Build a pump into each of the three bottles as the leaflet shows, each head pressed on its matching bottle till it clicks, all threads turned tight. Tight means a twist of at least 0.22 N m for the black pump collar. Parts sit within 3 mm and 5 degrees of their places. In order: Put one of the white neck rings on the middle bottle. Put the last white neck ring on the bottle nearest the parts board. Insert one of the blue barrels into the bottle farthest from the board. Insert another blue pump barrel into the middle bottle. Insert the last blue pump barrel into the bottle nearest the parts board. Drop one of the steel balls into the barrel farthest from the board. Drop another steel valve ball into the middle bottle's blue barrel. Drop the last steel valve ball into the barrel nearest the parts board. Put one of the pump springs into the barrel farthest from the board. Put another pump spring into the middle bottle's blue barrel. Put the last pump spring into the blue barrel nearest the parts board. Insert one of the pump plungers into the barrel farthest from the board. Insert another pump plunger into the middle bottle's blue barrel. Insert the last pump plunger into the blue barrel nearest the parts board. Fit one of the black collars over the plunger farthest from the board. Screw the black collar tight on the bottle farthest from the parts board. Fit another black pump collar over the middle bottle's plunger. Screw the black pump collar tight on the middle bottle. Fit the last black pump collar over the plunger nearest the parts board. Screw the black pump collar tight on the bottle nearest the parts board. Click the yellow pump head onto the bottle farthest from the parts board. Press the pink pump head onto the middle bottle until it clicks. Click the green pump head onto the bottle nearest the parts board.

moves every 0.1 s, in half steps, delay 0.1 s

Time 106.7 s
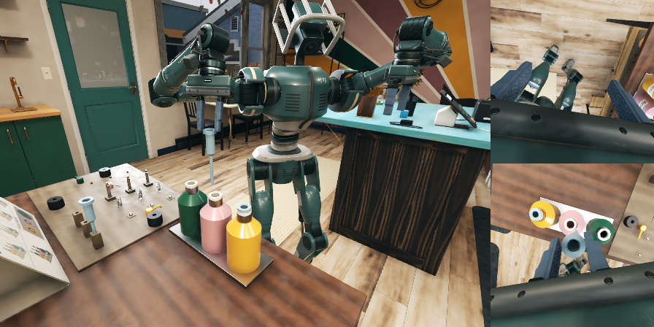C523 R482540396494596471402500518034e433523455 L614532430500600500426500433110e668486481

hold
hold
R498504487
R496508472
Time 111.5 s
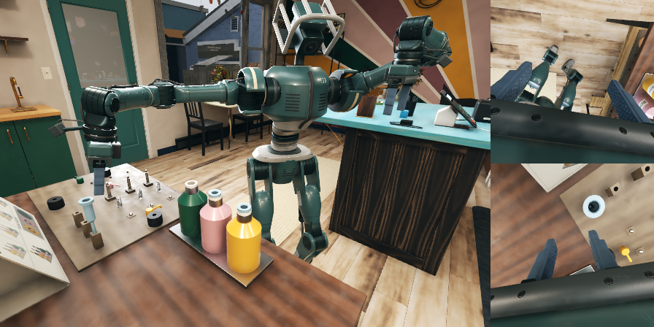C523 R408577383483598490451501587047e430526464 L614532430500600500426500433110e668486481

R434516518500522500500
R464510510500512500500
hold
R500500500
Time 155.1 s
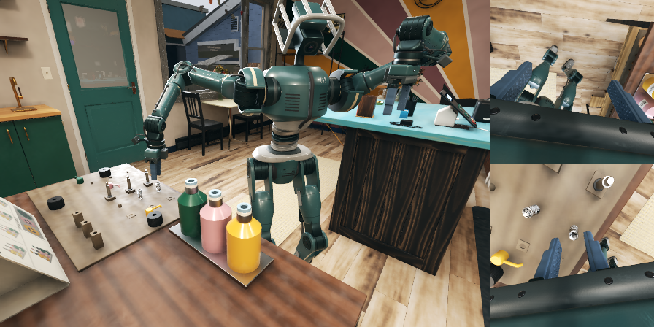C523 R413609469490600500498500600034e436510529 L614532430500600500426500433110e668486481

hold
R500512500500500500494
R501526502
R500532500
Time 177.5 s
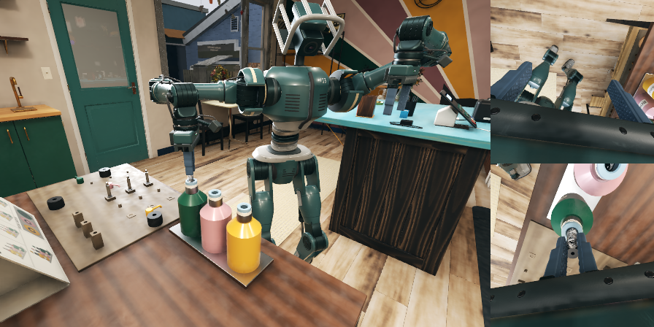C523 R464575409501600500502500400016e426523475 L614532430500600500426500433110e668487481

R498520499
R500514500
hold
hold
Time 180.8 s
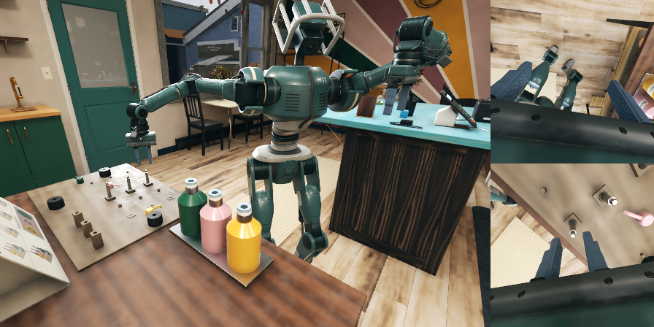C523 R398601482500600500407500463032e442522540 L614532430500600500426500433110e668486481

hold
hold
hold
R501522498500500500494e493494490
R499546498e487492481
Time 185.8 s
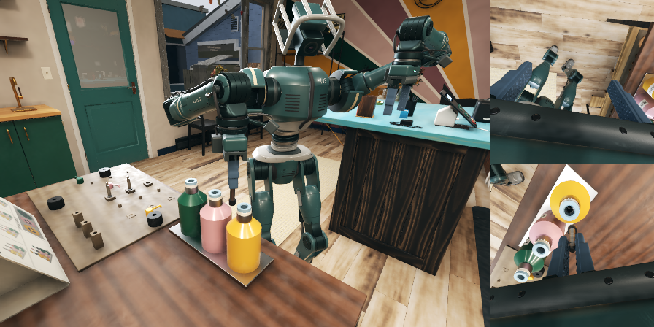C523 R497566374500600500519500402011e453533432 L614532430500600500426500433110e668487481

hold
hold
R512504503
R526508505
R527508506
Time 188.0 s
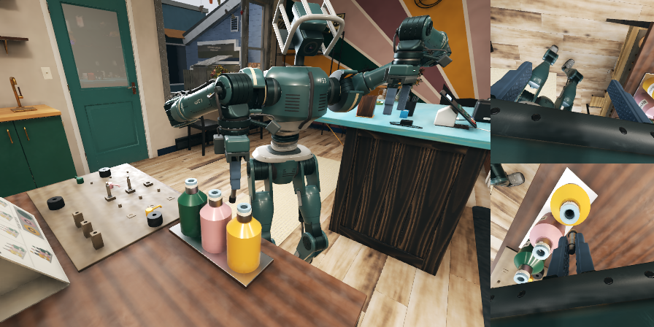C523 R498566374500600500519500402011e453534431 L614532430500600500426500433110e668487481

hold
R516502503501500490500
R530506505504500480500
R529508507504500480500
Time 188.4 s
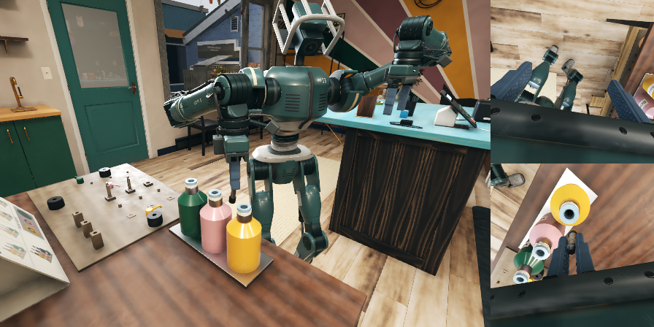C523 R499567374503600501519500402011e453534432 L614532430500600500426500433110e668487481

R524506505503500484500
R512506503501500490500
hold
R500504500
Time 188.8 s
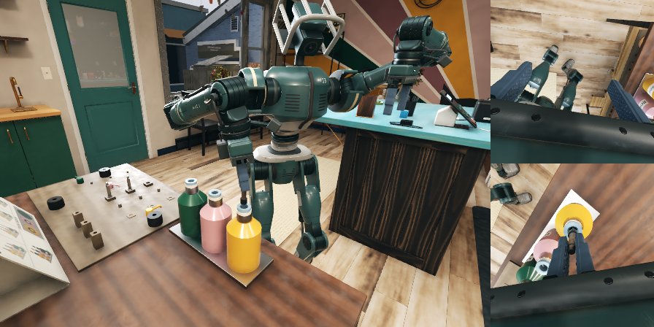C523 R504568375515599503519500402011e453536432 L614532430500600500426500433110e668487481

hold
hold
hold
R500512500
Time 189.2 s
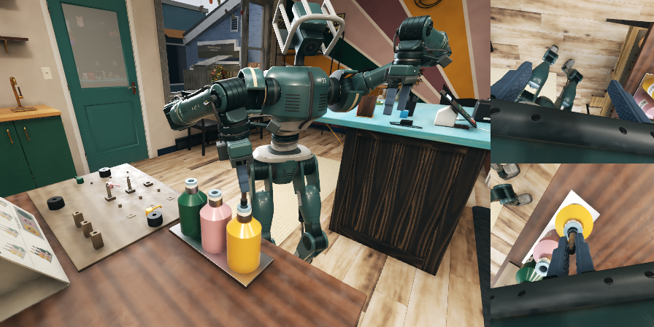C523 R504569375515599503519500402011e453536433 L614532430500600500426500433110e668487481

R500522500
R500524500
R500520500
R499512502
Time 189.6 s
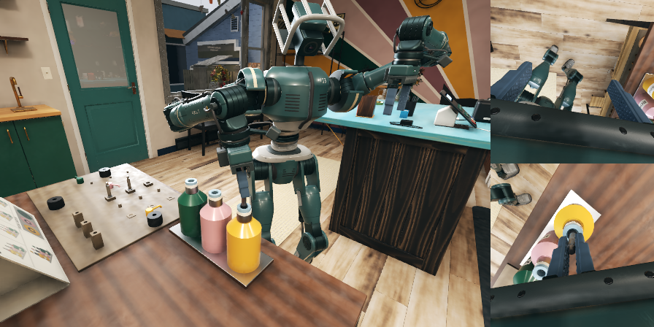C523 R504573375515599503519500402011e452538433 L614532430500600500426500433110e668487481

R500504500
hold
hold
R500500500500500500521
hold
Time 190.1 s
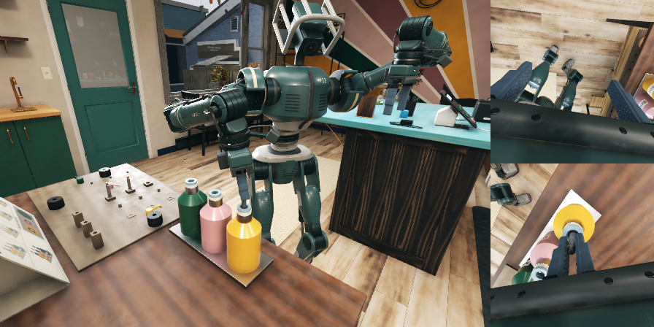C523 R504574375515599503519500402011e452538433 L614532430500600500426500433110e668487481

hold
hold
hold
hold
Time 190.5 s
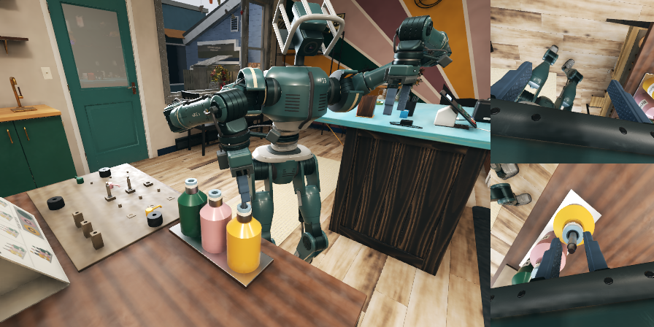C523 R504574375515599503519500402032e452538433 L614532430500600500426500433110e668487481

R500496500
R500478500e501486496
R498452499e502478494
R489424501500508500500e502470492
R473406500501516502500e497456497
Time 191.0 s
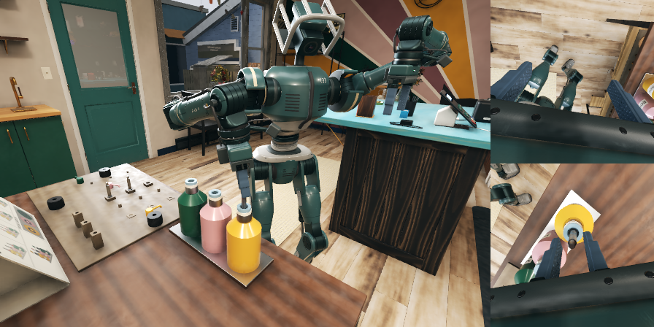C523 R504569375515599503519500402032e452536433 L614532430500600500426500433110e668486481

R435418502501522502500e477454516
R399446504499526502500e458468536
R380478513499528502500
R373498519501528504500
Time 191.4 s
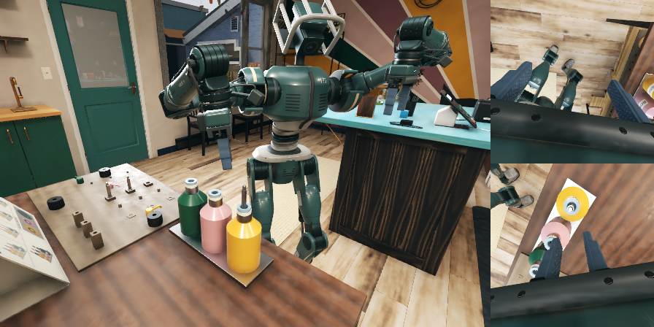C523 R491552375514599501504500400032e448528436 L614532430500600500426500433110e668486481

R373510527501528504500
R376516532501530504500
R380524540501530504500
R382528547501528504500
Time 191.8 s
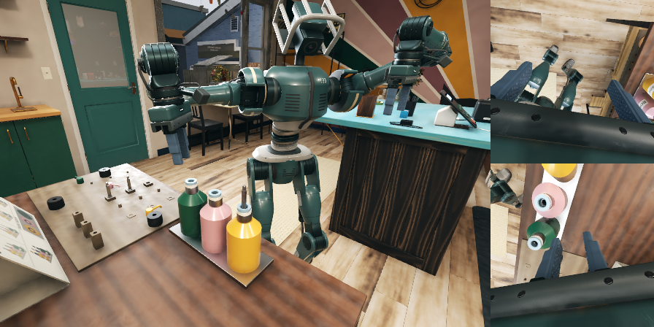C523 R463554381511599498482500402032e437527450 L614532430500600500426500433110e668486481

R388530555501528504500
R391532560501528504500
R395536565501528504500
R400538571501528504500
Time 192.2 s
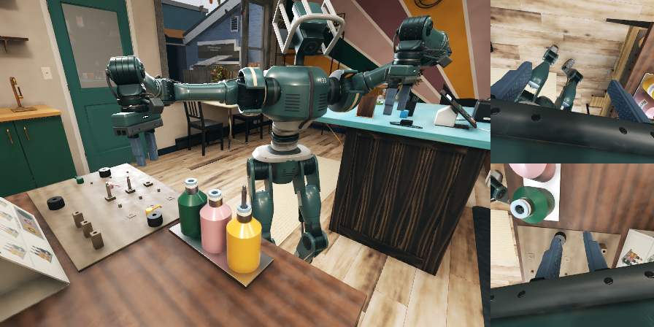C523 R439561392509600497461500408032e428523468 L614532430500600500426500433110e668486481

R403540576501530504500
R407540581501530504500
R413542585501530502500e496482576
R418544588501528502500e500486571
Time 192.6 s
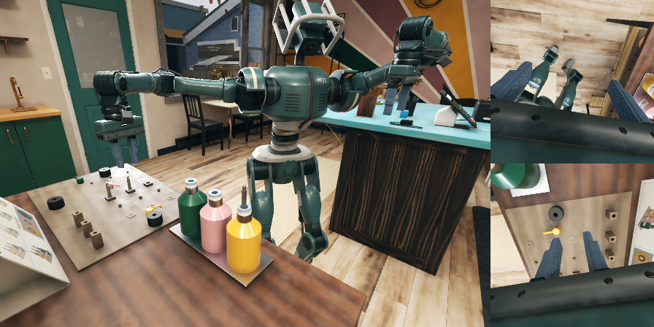C523 R418570408505600496442500418032e425517486 L614532430500600500426500433110e668486481

R425546593503528503500
R429548598503528503500
R435550600501528502500
R441550601501530502500
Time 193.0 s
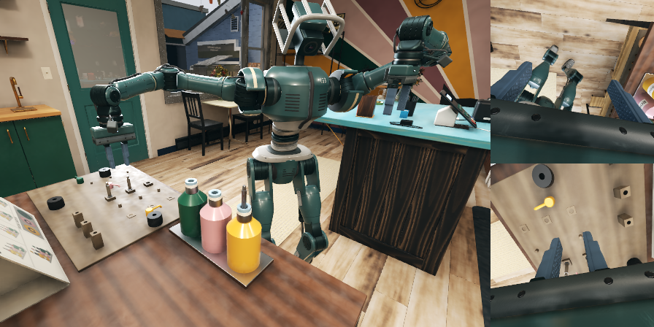C523 R401580429503600497426500433032e426513501 L614532430500600500426500433110e668486481

R446552605503530503500
R453554605503528503500
R459554603503526503500
R469548593502524501500
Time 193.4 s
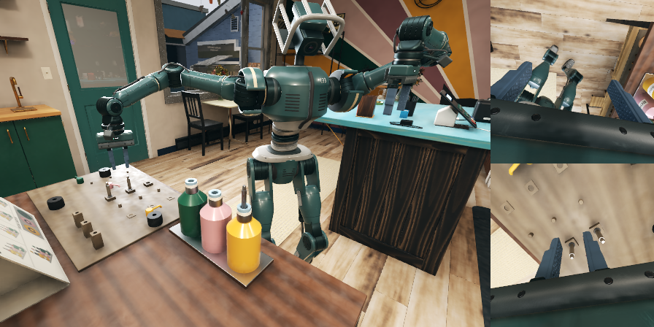C523 R390592451501600498413500450032e429512512 L614532430500600500426500433110e668486481

R479538571502520501500
R488526547502512501500
R495512524502506501500
R498504506
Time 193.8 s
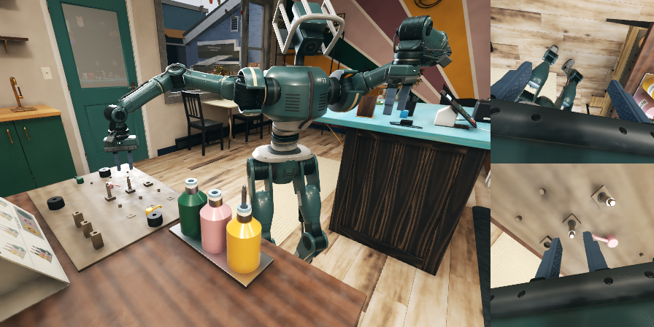C523 R385601467500600500407500463032e431513518 L614532430500600500426500433110e668486481

hold
hold
R501514502500500500494
R501532502
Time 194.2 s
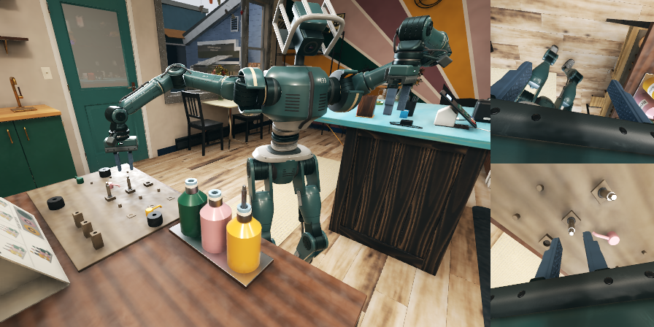C523 R385601467500600500407500464032e431513518 L614532430500600500426500433110e668486481

R501544502e495526496
R500546500e494526492
R500542500
R500536500
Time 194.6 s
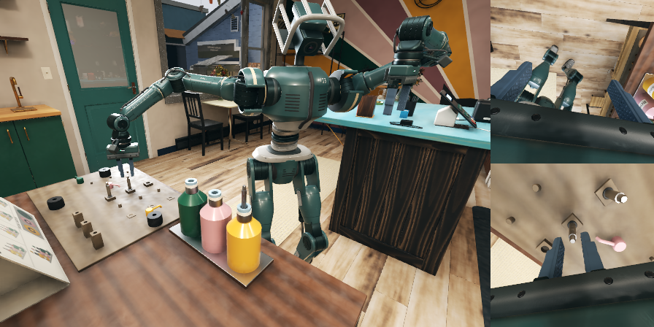C523 R385609468500600500407500464026e430517517 L614532430500600500426500433110e668487481

R500528500
R500520500
R500510500
R500504500
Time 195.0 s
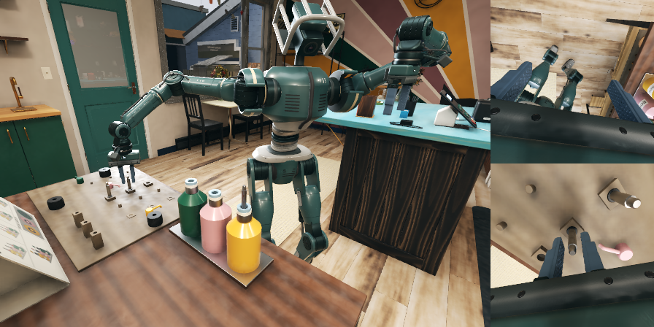C523 R385616468500600500407500464026e429520515 L614532430500600500426500433110e668487481

hold
hold
R500500500500500500474
hold
hold
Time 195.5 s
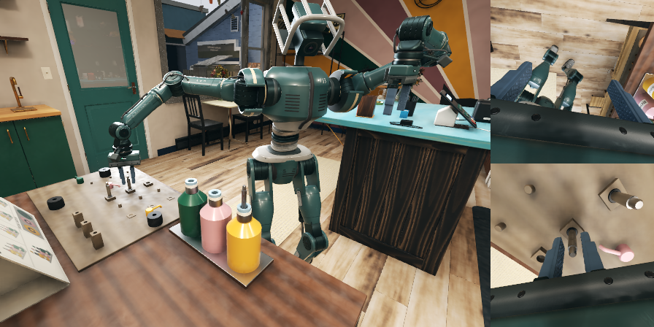C523 R385616468500600500407500464022e429520515 L614532430500600500426500433110e668487481

hold
hold
hold
R500496500
R500476500
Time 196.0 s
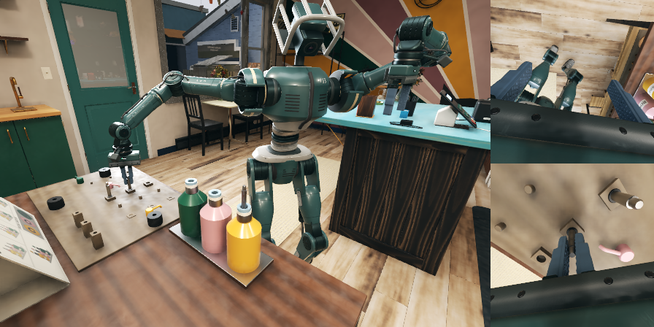C523 R385616468500600500407500464011e429520515 L614532430500600500426500433110e668487481

R504454495500498500500
R526442476500486500500
R550438452500472500500
R568440432502462501500
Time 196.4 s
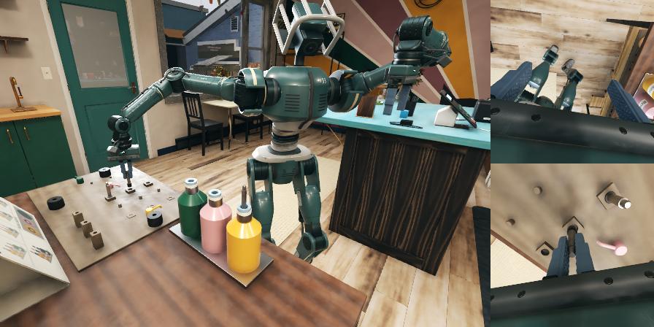C523 R387608466500600500408500460011e430516517 L614532430500600500426500433110e668487481

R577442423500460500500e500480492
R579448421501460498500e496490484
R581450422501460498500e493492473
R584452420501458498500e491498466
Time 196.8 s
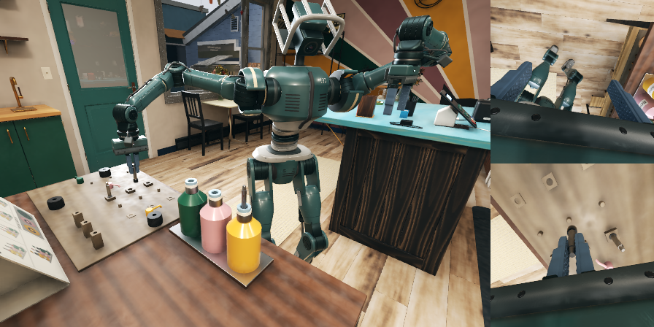C523 R403595450500600500423500436011e430510515 L614532430500600500426500433110e668486481

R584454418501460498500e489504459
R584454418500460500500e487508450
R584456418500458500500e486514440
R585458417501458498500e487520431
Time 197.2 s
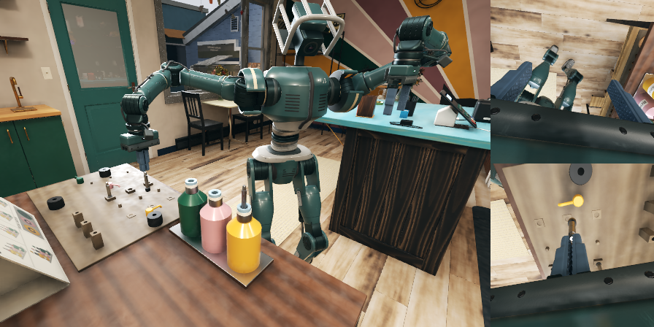C523 R421585433500600500446500416000e428511506 L614532430500600500426500433110e668487481

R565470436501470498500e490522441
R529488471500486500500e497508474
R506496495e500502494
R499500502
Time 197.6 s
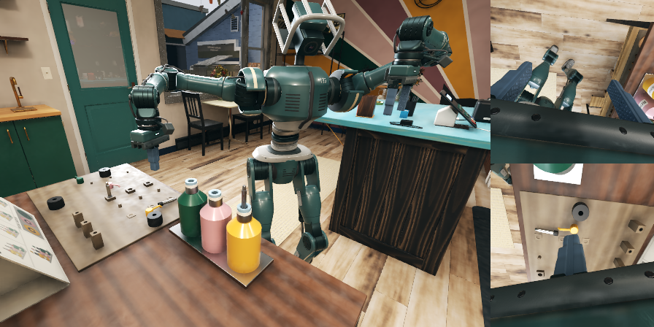C523 R434578420499600500467500406000e426514495 L614532430500600500426500433110e668487481

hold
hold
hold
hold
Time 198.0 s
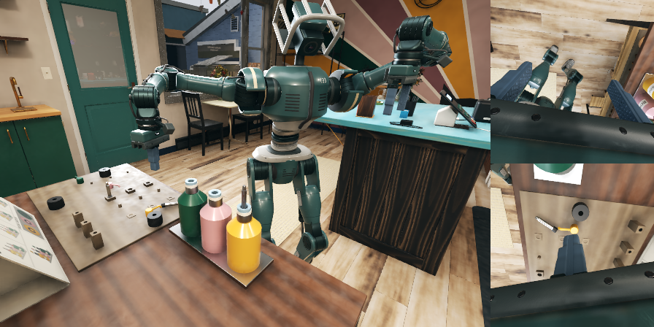C523 R434578420500600500467500406000e426514495 L614532430500600500426500433110e668486481

hold
R502510513504490509534
R504526528506480521500
R505554545507468533500
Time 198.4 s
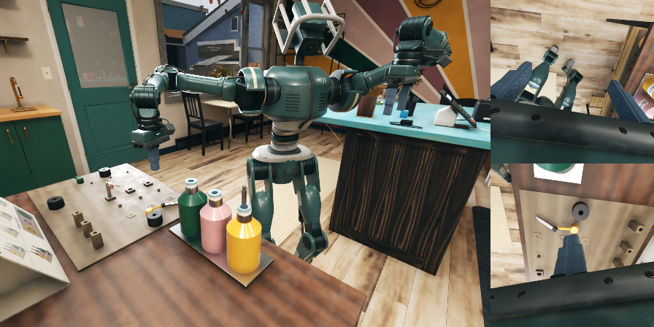C523 R434579421497600501469500405000e426514496 L614532430500600500426500433110e668486481

R505580556508460542500
R506592558507454548500
R507594554502452551500
R508590550497454547500
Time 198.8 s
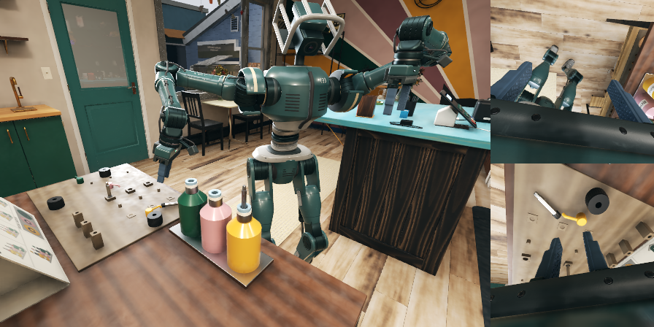C523 R435595432467595501497500400034e426510495 L614532430500600500426500433110e668486481

R508580544494456542500
R506562535494464536500
R507542525493474525500
R505520512494488513500
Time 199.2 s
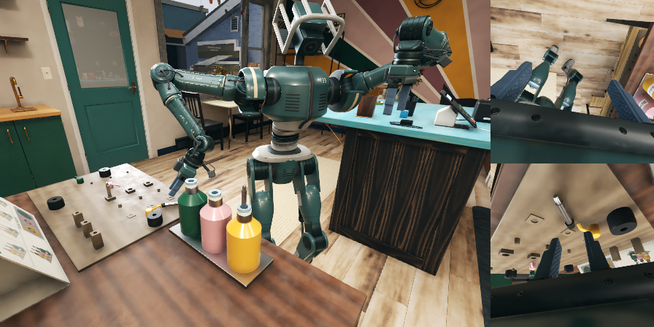C523 R437612442442580484528501404034e426514484 L614532430500600500426500433110e668486481

R501506504499496504500
hold
hold
R503516497500498500492
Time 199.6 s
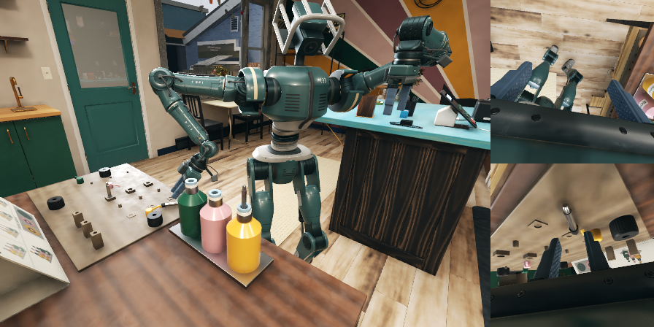C523 R438614444439576478534500406034e426517481 L614532430500600500426500433110e668486481

R505532497499496502500
R504534499
R501526498
R500514500
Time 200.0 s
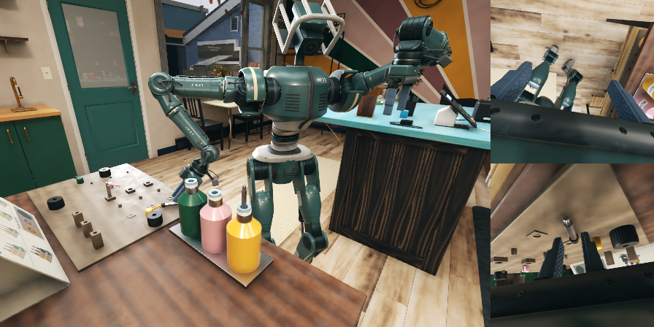C523 R438620444439576477535500406026e426521477 L614532430500600500426500433110e668486481

hold
R500500500
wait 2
R500504500
R500508500
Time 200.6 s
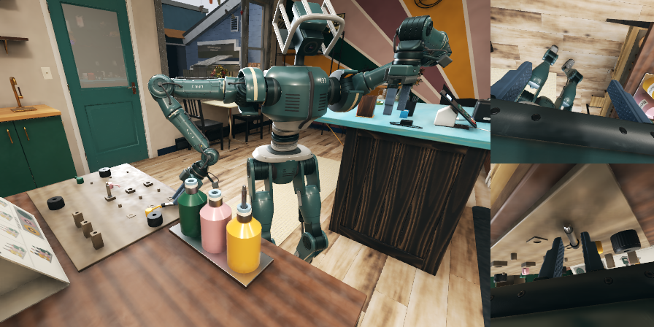C523 R438621444439576477535500406026e426522476 L614532430500600500426500433110e668486481

R500510500
R500510500
R500508500
R500508500
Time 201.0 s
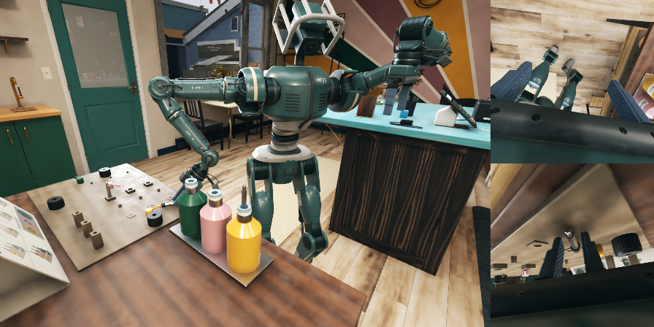C523 R438623444439576477535500406026e427523474 L614532430500600500426500433110e668486481

R500510500
R500500500
hold
hold
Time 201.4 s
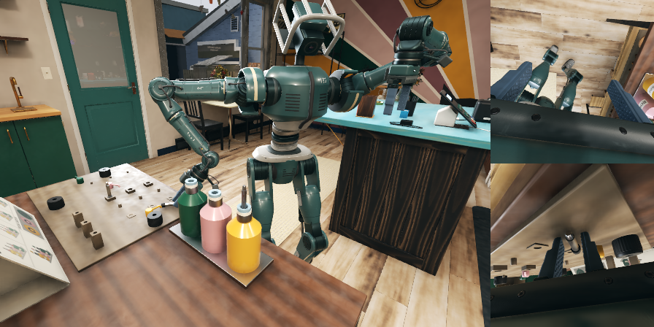C523 R438624444439575477535500406026e427524474 L614532430500600500426500433110e668486481

hold
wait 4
R500498500
hold
hold
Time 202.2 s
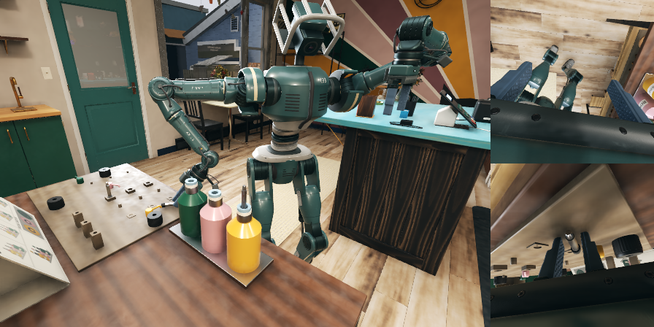C523 R438624444439576477535500406026e427524474 L614532430500600500426500433110e668486481

hold
R500500500500500500474
hold
hold
hold
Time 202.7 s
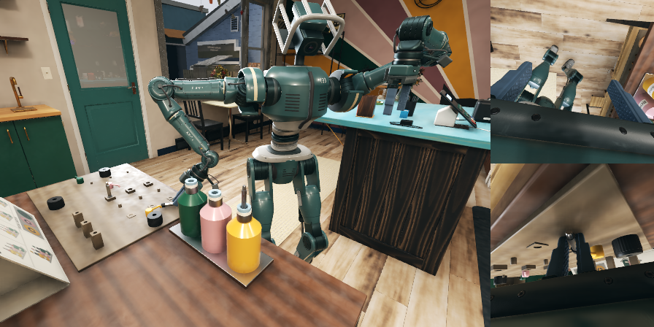C523 R438624444439576477535500406012e427524474 L614532430500600500426500433110e668486481

hold
hold
R500488500
R500464500
R504440499503508488500
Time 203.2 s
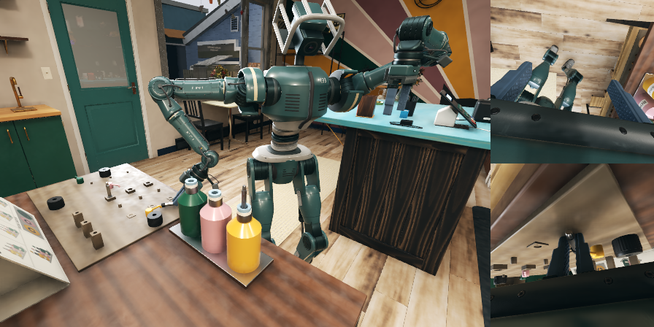C523 R438623444439576477535500406011e426523475 L614532430500600500426500433110e668486481

R513422498509522469500
R528416489512532453500
R544416479510536445500
R555422468507538442500e505482560
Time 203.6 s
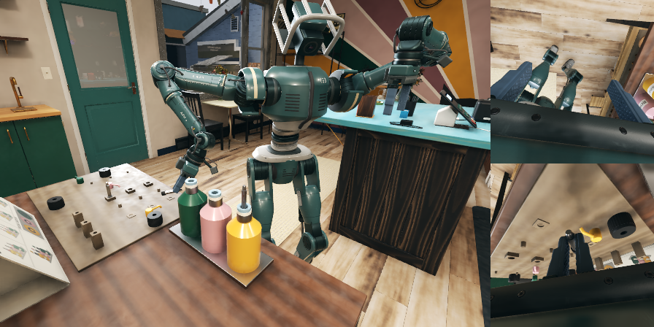C523 R441607443453587489522500402011e426509489 L614532430500600500426500433110e668486481

R562426460503538438500e503504540
R568430453500538437500e499512525
R572432448495538440500e496518513
R573434442490538441500
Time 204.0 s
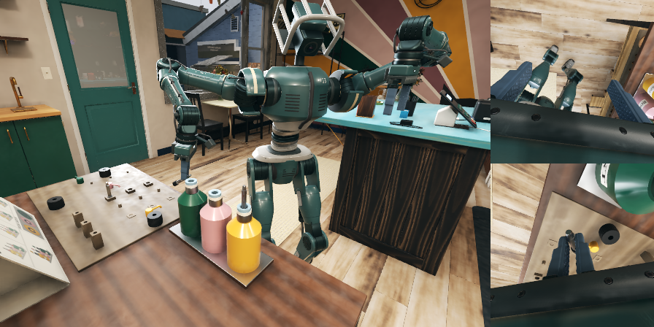C523 R454591435493600500494500400011e427508499 L614532430500600500426500433110e668487481

R574438440486536440500
R575440437482536441500
R574442432479538444500
R573448430476538447500
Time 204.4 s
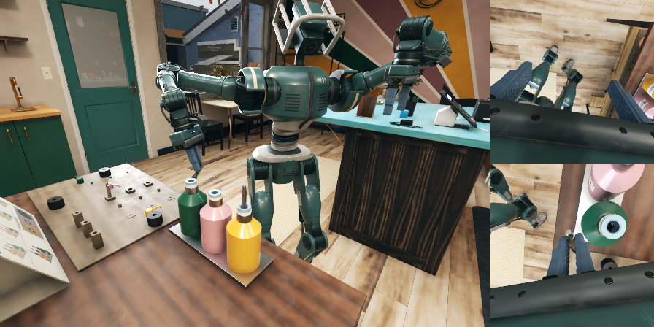C523 R469577422535593487467499406011e426512500 L614532430500600500426500433110e668486481

R573454430473536448500
R564462438473532457500
R548476450479526467500
R530488467485516479500
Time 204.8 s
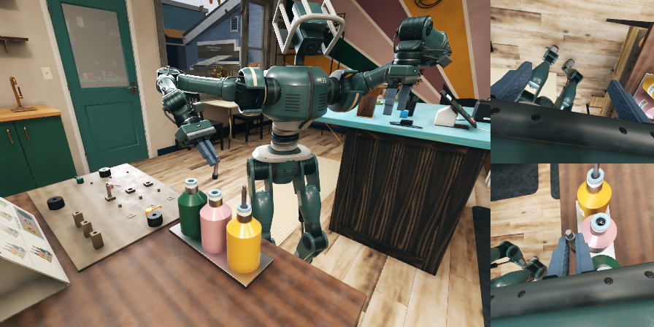C523 R484566408558570460443500418011e426516500 L614532430500600500426500433110e668486481

R515496486492508491500
hold
hold
hold
